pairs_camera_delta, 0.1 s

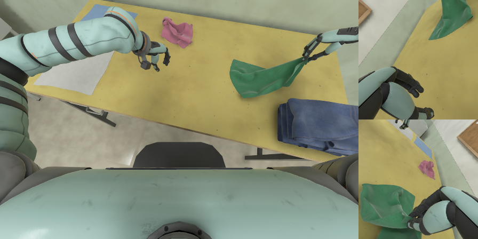R 464 -222 434, 0 33 95, -77 -60 21, 0, tips 13 32 105, 17 43 106, 3 42 106. L -69 -214 478, 0 32 95, -69 69 -23, 30, tips 13 -18 105, 17 -61 105, 4 -61 106. Base. Head 0 63. Camera 1326, 0 -32 -95

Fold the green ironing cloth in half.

R: position x=+7 y=-30 z=+12 rotation rx=+0.4 ry=+2.3 rz=+6.4 thumb thumb_x=+5 thumb_y=+35 thumb_z=-20 index index_x=-2 index_y=-23 index_z=-13 middle middle_x=+2 middle_y=-12 middle_z=-7 | L: position x=+0 y=+0 z=+0 grip=+1 thumb thumb_x=+0 thumb_y=+0 thumb_z=+0 index index_x=+0 index_y=+0 index_z=+0 middle middle_x=+0 middle_y=+0 middle_z=+0 | base forward=+0 left=+0 turn_left=+0.0 | head pan=+0.0 tilt=-0.1
